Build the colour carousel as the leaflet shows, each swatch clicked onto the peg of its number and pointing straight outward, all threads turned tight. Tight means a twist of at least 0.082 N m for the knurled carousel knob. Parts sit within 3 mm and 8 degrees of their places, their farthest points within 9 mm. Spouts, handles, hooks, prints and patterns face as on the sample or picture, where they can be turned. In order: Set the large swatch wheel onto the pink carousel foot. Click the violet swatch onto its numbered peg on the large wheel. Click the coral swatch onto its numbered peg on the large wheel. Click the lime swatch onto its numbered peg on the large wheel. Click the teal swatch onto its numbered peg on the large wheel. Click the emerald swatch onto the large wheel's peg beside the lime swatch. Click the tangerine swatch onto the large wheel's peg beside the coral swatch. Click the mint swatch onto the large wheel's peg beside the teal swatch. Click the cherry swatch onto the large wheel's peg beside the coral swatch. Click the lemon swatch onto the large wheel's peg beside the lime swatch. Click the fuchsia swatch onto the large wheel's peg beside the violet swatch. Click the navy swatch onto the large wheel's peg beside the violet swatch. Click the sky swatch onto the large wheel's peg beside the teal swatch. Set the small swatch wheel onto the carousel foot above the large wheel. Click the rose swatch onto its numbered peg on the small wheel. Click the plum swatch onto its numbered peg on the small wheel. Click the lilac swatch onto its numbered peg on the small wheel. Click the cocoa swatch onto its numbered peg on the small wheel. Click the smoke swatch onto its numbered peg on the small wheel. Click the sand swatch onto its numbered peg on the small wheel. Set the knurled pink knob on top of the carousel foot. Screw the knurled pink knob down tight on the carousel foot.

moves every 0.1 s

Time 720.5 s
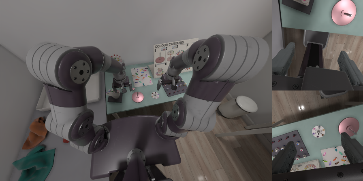C559 R552639336500600500401500485094e546531287 L478642332500600499599500514094e461535286

R499499499 L499499499
B501497504
B503489513
B506479525
B509469538
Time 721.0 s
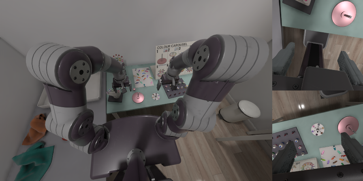C559 R553638337501600500401501485094e547531287 L478642332500600499599500514094e462535287

B511460549
B514451558
L503500501 B517445565
B519442571
R500500501 B520439575
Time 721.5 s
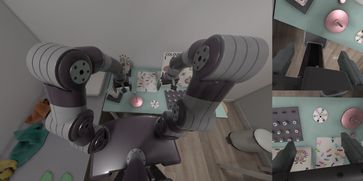C559 R552638337500600500401500485094e544531285 L478642332500600499599500514094e459535287

B520439575
B519440574
B518442571
B517447564
B515454556
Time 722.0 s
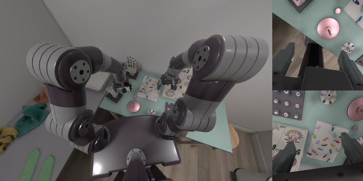C559 R552639336500600500401500485094e543531285 L477642332499600499599501514094e458535286

B512461547
B508470537
B505481524
B502491511
hold
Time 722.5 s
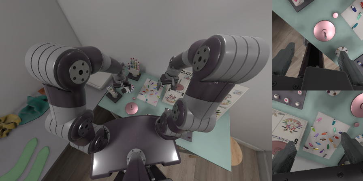C560 R551639336500600500401500485094e545531286 L477642332500600499599501514094e460535285

hold
hold
hold
hold
hold
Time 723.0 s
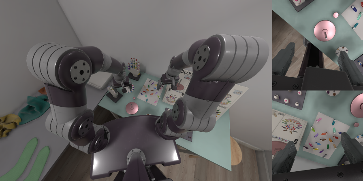C560 R552639336500600500401500485094e546531287 L478642332500600499599501514094e461535286

hold
hold
hold
R499502499 L499502499
R500508499e500509500 L500508499e500509500
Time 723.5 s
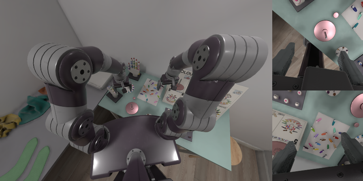C559 R552639336500600500401500485094e546531288 L478643332500600499599500514094e462535287

R500515499e500517499 L500515499e500517499
R500521499e500521500 L500521499e500521500
R499525499e501522504 L499525499e501522504
R499524499e500521503 L499524499e501522503
R499520499e500521500 L499520499e500521500
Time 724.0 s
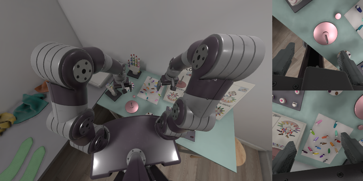C559 R552641336500600500401500485094e546531289 L478644332500600499599501514094e462535288

R500518499e500520499 L500518499e500520499
R500519498e500520499 L500519498e500520499
R499520498e500520500 L499520498e500521500
R499519499e500521499 L499520499e500521499
R500519500e500521499 L500519499e500521499
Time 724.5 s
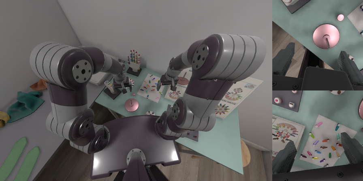C559 R552640336500600500401500485094e546530288 L478643332500600499599500514094e462535287

R500521499e500522500 L500521499e500521500
R499519499e500521499 L499519499e500521500
R499514499e499519495 L499514499e498519496
Re499511496 L500506499e499511496
R500501498
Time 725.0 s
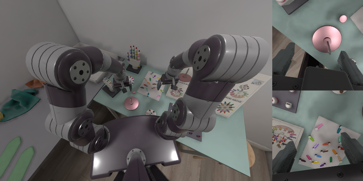C559 R552638336500600500401500485094e546531287 L478641332500600499599500514094e461535286

hold
hold
hold
R493502504 L495493499501500500500
R484506510 L489488499
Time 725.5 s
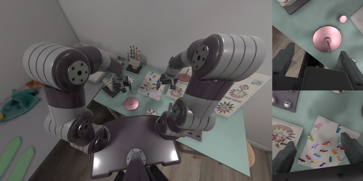C559 R550639338500600500401500485094e546532288 L476640332500600500599500514094e461535285

R469512520 L473491498
R456517529500500500460 L457498498
R449520534500500500460 L446501499
R447521535501500501463 L440501498
R447521535 L439501497
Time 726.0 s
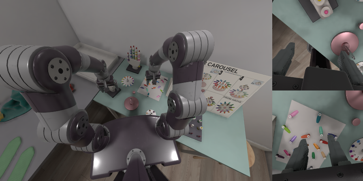C560 R527650354501600499401501485042e538539306 L452639331501600500599499514094e452533282

R448521535 L439501496
R448521535 L440501497
R448520535 L440502497
R449520535 L442503497
R449521535 L446503497500500502500
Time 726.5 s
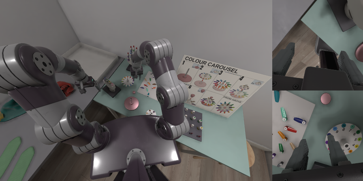C560 R499661373501600499401501485042e522555323 L421640330502600500599498514094e440534283

R449521534 L461504497
R452520532 L478505498
R465518524 L491503499
R480515514
R492508506 L501499498
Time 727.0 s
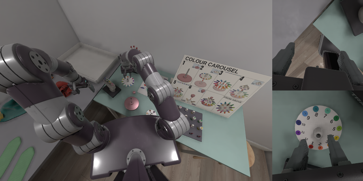C560 R480671385501600500401501485042e510576333 L412642330500600500599500514094e436536285

hold
hold
hold
hold
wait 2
L503498498
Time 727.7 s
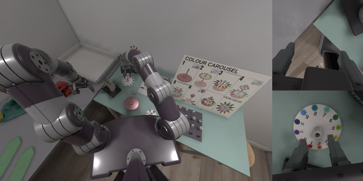C560 R480671385500600500401500485042e509577333 L412642330500600500599500514094e435536285

hold
R502498499
hold
R501499499
R501500499
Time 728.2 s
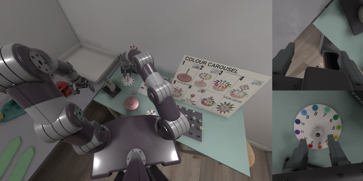C560 R480671385500600500401500485042e510577333 L412642329500600500599500514094e436536285

R501503499
R500508498
R500516497
R500521497
R500517497
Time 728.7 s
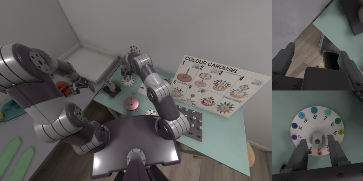C560 R480679384500600500401500485042e509581334 L412642329500600500599500514094e436536285

R500511498500500500500
L501499499
hold
R501499499500500500472
hold
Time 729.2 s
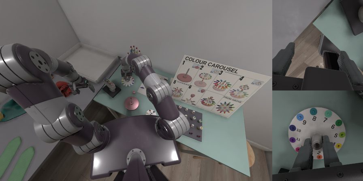C560 R479681384500600500401500485019e508583335 L412642329500600500599500514094e436536285

hold
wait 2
R501499499500500501494
hold
R501499499500500500500
hold
